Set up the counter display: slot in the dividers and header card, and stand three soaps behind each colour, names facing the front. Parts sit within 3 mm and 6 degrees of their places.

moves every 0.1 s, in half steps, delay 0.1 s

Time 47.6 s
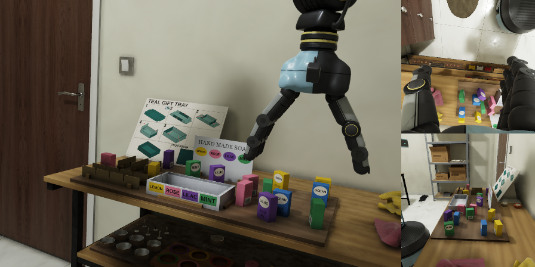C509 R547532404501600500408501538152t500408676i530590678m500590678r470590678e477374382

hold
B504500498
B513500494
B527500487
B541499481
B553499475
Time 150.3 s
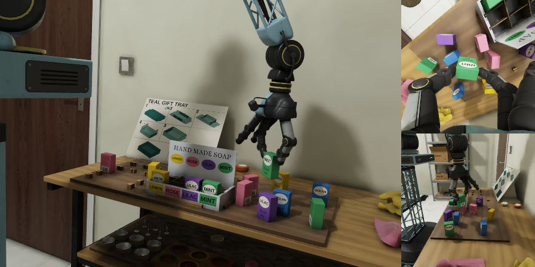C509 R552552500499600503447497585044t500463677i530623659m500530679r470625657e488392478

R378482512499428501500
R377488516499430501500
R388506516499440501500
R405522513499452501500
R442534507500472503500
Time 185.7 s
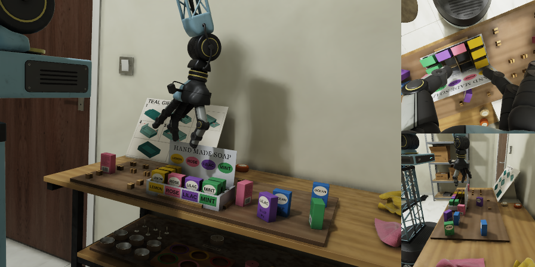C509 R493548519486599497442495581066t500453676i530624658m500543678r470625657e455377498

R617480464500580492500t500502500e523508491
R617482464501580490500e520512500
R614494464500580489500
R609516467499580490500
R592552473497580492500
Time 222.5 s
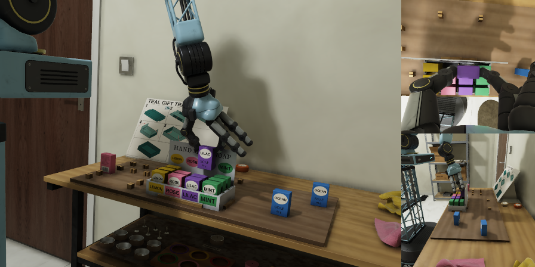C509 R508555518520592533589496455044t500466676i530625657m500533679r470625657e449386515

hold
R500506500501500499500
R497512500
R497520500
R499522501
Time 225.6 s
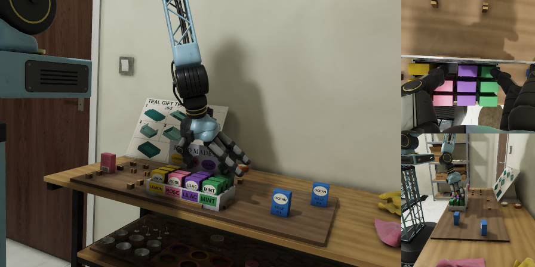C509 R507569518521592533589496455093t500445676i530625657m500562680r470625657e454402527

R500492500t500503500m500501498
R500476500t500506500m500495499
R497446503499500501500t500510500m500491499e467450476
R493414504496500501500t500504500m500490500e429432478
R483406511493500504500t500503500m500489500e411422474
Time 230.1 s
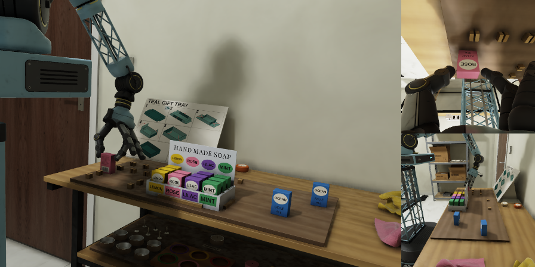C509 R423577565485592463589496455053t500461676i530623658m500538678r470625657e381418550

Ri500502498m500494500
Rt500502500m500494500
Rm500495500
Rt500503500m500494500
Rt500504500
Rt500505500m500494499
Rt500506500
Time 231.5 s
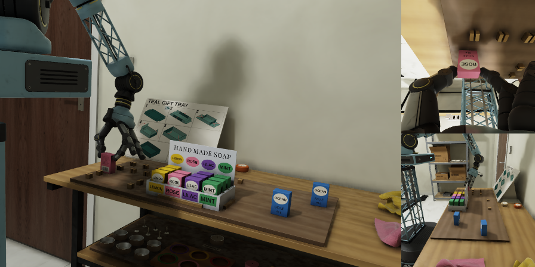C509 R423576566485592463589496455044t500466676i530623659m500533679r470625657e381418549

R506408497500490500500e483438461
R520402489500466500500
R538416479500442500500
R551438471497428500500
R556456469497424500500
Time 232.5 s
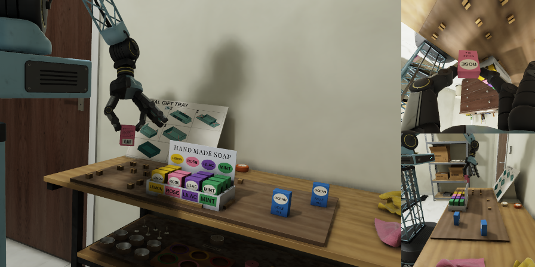C509 R442547555518592465592497538044t500466676i530623659m500533679r470625657e378392531

R562472463501422499500
R563474461500422497500
R563474461500424497500
R563474461499424499500
R566472461500424500500
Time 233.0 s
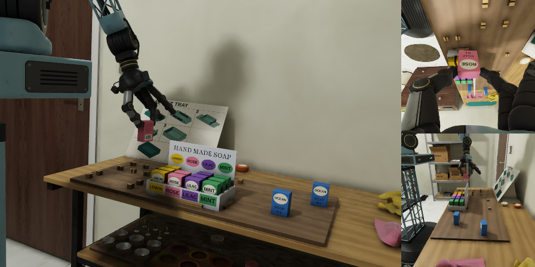C509 R457541546536592484548496588044t500466676i530623659m500533679r470625657e383379520

R568472460500424500500
R565472460500426500500
R558476464499432499500
R554478469500438497500
R551480471501442499500
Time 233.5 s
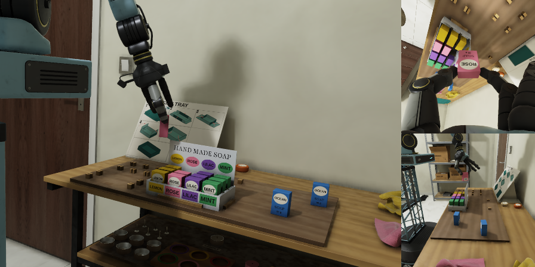C509 R473534537538592509485497599044t500466676i530623659m500533679r470625657e399368508

R549480473501446499500e569476456
R551480471500448500500e563482461
R549484473500448500500e554490474
R549490473500446500500e558498481
R552498470500444500500e562506488
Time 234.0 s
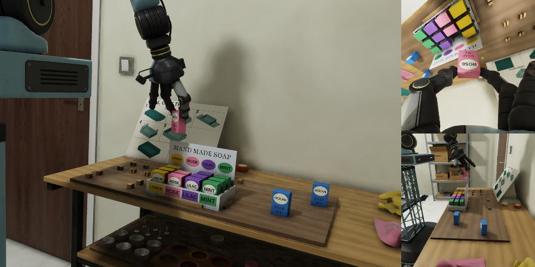C509 R484530531530592526441496581044t500466676i530623659m500533679r470625657e414363498

R548522474500448500500
R538554479500452500500
R528580486499460499500e577572582
R517594491499476499500e587572566
R506594494500492500500e589564543
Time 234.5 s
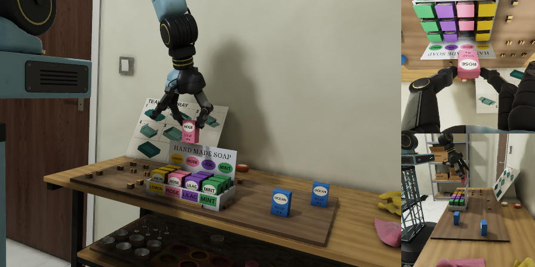C509 R494538525516592536412497548044t500466676i530623659m500533679r470625657e431372507

R500576497e571550528
R500548500e541536521
R499520499
hold
R499500499
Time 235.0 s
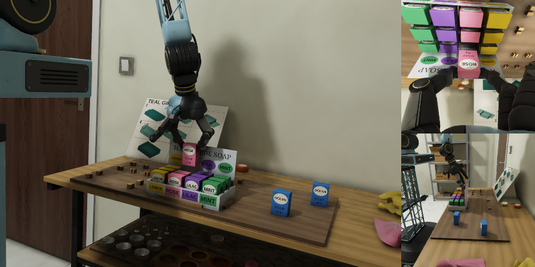C509 R495554525515592537411497544044t500466676i530623659m500533679r470625657e445384514

hold
hold
R499504501501496501500
R497512500503494503500
R500522500504494504500
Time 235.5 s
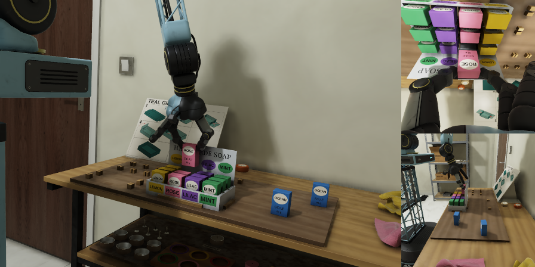C509 R495555525515592537410496544044t500466676i530623659m500533679r470625657e446384515

R500528500
R500532500
R497536500
R499536499
R500534500
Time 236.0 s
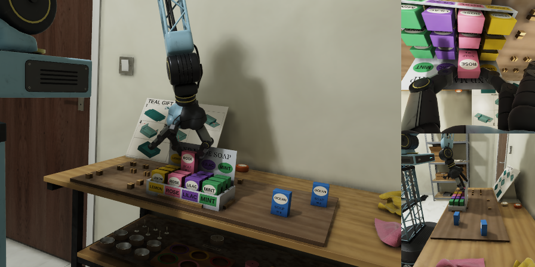C509 R495562525512591539409494542044t500466676i530623659m500533679r470625657e451391519

R500528500
R500522500
R499514499
hold
hold
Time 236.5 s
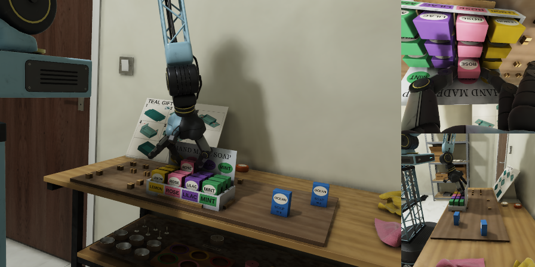C509 R495569525512591539409494542044t500466676i530623659m500533679r470625657e453398524

hold
Rt500489501i500502498m500508501
Rt500485502m500509501
Rt500485502m500509501
R500500500t500488500m500509501
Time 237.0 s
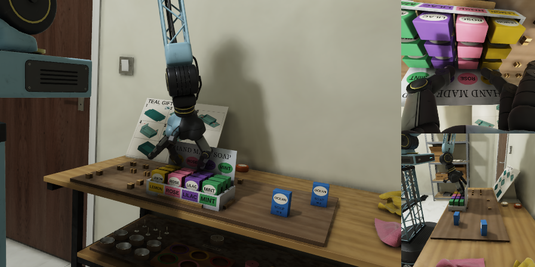C509 R495569525512591539409494542059t500457677i530622659m500540680r470625657e453398524

Rt500491499m500509501
Rt500492498m500509500
Rt500496499m500509500
Rm500509500
Rm500509500
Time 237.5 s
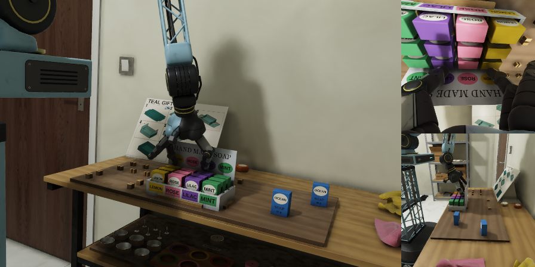C509 R495569525512591539409494542084t500446676i530622659m500553681r470625657e453398524

Rm500509500
Rm500508499
Rm500507499
Rm500506499
R500492500t500495500m500505498
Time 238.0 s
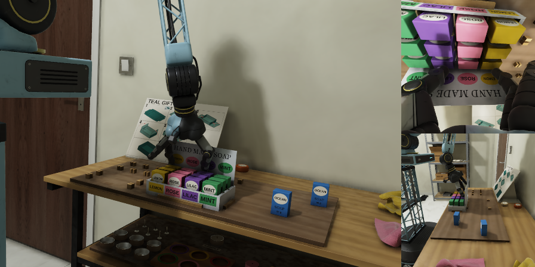C509 R495569525512591539409494542096t500446676i530622659m500565680r470625657e453398524

R500478500m500499498
R500452497m500494498
R497424494m500491499
R493404482t500501500m500500499e449412435
R487400465500500497500t500506500i500500499m500494501r500496504
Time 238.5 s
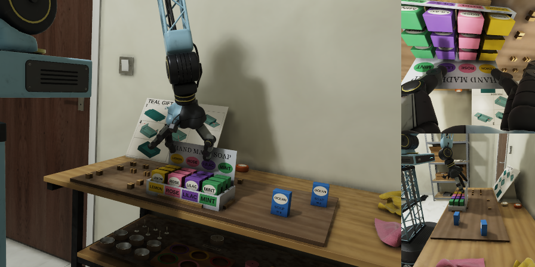C509 R494558524512591540409494542096t500441676i530622659m500561678r470625657e450389518

R480408452t500499500i500503497m500497500r500500501e443416424
R474422444t500499500i500503497m500494500e461422414
R474436444t500505500i500501499m500487500r500498502
R483450463t500499500i500504496m500497500r500501499
R494462486t500497500i500503497m500503500
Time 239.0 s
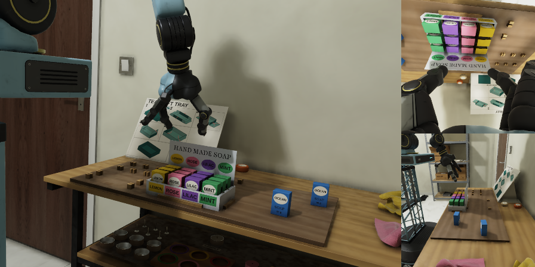C509 R489538512513591540409495541084t500444676i530619662m500552678r470623659e438369498

R500478500i500503497
R501492501r500502498
Ri500503497
Ri500503497
Ri500504496r500503497
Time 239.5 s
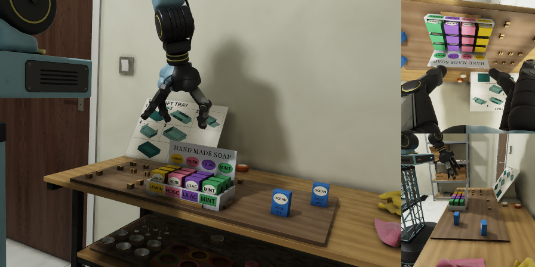C509 R488534511513591539409495541093t500441676i530616664m500557678r470622659e435364491

hold
Ri500506495
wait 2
Ri500505496
Ri500505496
Ri500505496
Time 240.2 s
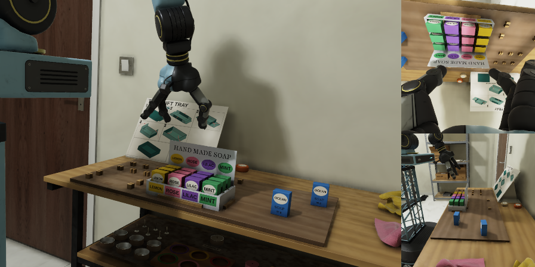C509 R488534511513591539409495541093t500441676i530619662m500557678r470622659e435364491

Ri500504496
Ri500503497
hold
hold
hold
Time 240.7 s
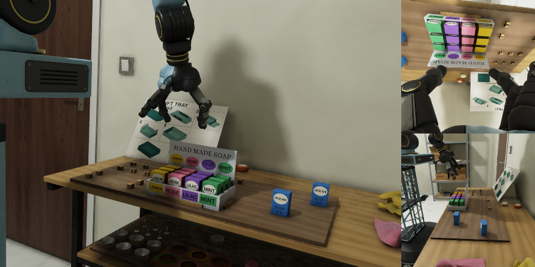C509 R488534511513591539409495541093t500441676i530624657m500557678r470622659e435364491

done
